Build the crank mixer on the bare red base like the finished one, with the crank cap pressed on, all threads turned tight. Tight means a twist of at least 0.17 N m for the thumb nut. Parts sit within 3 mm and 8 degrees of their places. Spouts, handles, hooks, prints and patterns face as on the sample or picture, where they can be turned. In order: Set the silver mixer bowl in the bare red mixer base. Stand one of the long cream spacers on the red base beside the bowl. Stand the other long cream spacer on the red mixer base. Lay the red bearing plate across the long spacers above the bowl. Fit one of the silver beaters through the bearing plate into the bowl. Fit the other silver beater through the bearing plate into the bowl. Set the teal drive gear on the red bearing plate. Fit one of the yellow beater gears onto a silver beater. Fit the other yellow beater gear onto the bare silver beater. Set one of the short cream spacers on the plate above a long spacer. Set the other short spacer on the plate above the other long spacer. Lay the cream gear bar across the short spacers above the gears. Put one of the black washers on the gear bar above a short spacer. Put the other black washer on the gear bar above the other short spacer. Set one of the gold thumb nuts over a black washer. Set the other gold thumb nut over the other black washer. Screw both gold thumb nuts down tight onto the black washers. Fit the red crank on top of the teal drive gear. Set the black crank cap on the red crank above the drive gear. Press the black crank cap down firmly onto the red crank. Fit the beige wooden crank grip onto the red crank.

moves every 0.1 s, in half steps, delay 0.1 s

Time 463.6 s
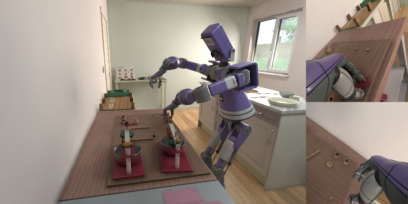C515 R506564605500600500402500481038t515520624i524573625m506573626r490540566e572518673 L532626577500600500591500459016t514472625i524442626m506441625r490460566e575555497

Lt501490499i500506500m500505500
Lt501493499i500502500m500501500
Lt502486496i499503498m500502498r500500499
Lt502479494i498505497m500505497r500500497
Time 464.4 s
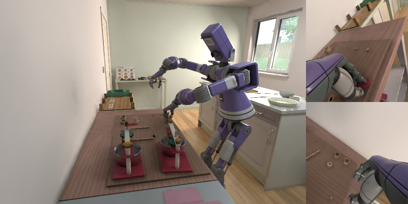C515 R506564605500600500402500481038t515520624i524573625m506573626r490540566e572518673 L532626577500600500591500459011t514470625i523445626m507444625r490460562e575555497

Lr500500497
hold
L498492499t503477492m499508496r500499497
L496470498
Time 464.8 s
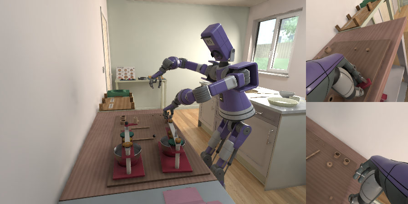C515 R506564605500600500402500481038t515520624i524573625m506573626r490540566e572518673 L532626577500600499591500459010t514470625i524445626m506445625r490460559e575555497

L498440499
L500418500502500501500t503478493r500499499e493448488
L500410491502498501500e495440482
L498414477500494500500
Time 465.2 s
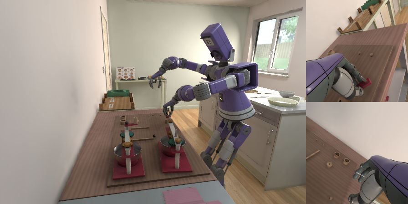C515 R506564605500600500402500481038t515520624i524573625m506573626r490540566e572518673 L532615577500600500591500459010t514469625i525444626m506444626r490458557e574549495

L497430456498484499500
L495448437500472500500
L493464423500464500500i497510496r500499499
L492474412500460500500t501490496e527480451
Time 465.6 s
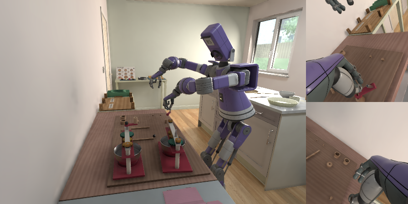C515 R506564605500600500402500481038t515520624i524573625m506573626r490540566e572518673 L532601569499600500595501469000t516457622i523449624m506450623r490458556e576541488

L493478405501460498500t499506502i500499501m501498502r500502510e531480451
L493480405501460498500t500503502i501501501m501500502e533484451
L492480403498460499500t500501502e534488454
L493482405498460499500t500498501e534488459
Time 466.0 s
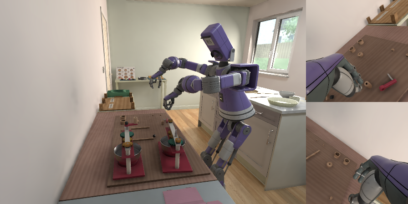C515 R506564605500600500402500481038t515520624i524573625m506573626r490540566e572518673 L530595547499600501600501501000t515460624i524448625m506449625r490460565e584537476

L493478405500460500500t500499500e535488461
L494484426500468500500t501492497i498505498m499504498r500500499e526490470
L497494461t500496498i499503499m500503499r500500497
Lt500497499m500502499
